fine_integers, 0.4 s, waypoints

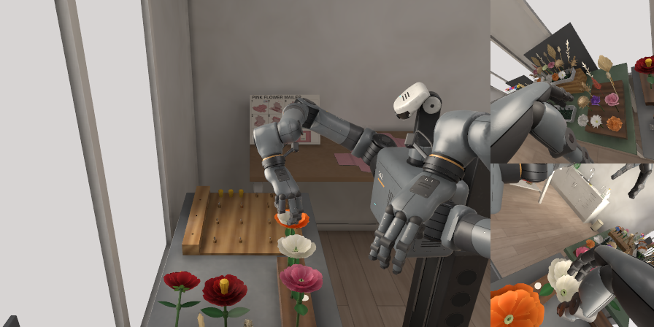R 444 95 300, 0 0 -100, -35 94 0, 50, tips 17 13 124, 26 78 125, 6 79 124, -13 40 64. L 300 478 472, 0 0 -100, -82 -58 -1, 96, tips 17 13 122, 29 -106 123, 6 -107 125, -18 -107 121. Base. Camera 594 1067 910, -3 -91 -42, -100 4 -1
44441,9542,30042,-5587,30906,-64,4959,1660,1262,12397,2641,7850,12503,560,7892,12447,-1316,4024,6425,29951,47848,47177,-27829,14437,-32,9600,1686,1264,12196,2906,-10597,12349,560,-10689,12459,-1799,-10703,12099,0,0,0

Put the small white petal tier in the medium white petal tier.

45659,16841,29921,-5555,30834,27,4625,1654,1499,12392,2646,7799,12501,560,7733,12496,-1312,4025,6415,29947,47825,47174,-27836,14442,-43,9600,1684,1264,12196,2906,-10597,12349,560,-10689,12459,-1799,-10703,12099,5,-1,2
